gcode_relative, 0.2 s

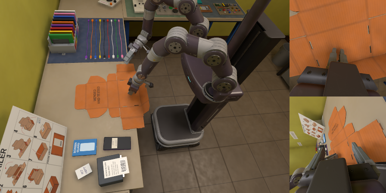R 484 -191 877, 64 60 -47, -9 -56 -83, 89. L 471 6 797, 25 -11 -96, -40 -92 0, 12. Base. Camera 560 641 1709, -16 -54 -83, -99 14 10

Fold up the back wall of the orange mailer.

T1 G91 G1 X26.0 Y-8.5 Z-12.2 A5.1 B-2.6 C5.8 S94.0
T2 G91 G1 X-28.6 Y-1.2 Z-2.3 A-1.9 B-4.6 C-1.6 S0.0
